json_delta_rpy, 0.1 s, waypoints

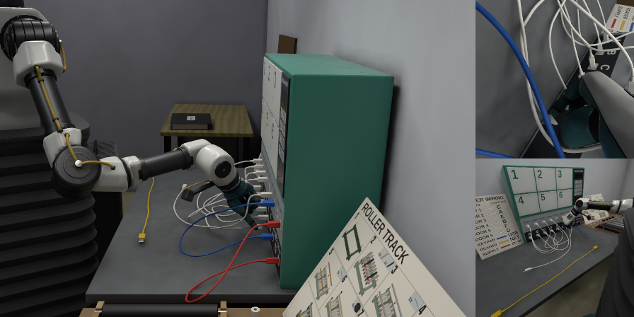R 474 -435 872, 43 -42 -80, 45 87 -22, 1, tips 14 35 125, 16 59 126, 6 45 65, -10 42 58, -21 41 52. Base. Camera -140 -1390 1386, 49 83 -28, 86 -50 2

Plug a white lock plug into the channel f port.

{"arm": {"position": {"x": 5.1, "y": -2.2, "z": 1.9}, "rotation": {"roll": 1.4, "pitch": 2.9, "yaw": -1.0}, "grip": 0.00, "thumb": {"thumb_x": 1.0, "thumb_y": 8.6, "thumb_z": -2.4}, "index": {"index_x": 1.1, "index_y": -8.3, "index_z": -2.7}, "middle": {"middle_x": 0.5, "middle_y": -0.9, "middle_z": 0.8}, "ring": {"ring_x": -0.1, "ring_y": -0.2, "ring_z": 0.9}, "little": {"little_x": 0.5, "little_y": -0.7, "little_z": 1.1}}}
